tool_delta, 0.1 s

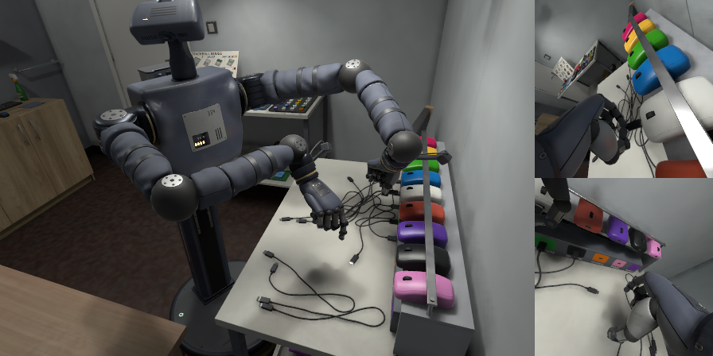R 111 551 654, 0 100 0, 63 0 -77, 50, tips 15 2 124, 15 91 125, 6 43 74, -10 40 66, -21 39 59. L 283 536 772, -13 99 2, -11 1 -99, 0, tips 15 -38 107, 19 -50 108, 7 -45 64, -11 -43 57, -22 -42 51. Base. Camera 672, -4 51 86, 100 8 0

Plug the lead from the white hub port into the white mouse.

R500500500500500500501t500500500i500500500m500500500r500500501l500500500 L503500499500500500501t504488493i502510493m500500500r500500500l501500500 B500500500
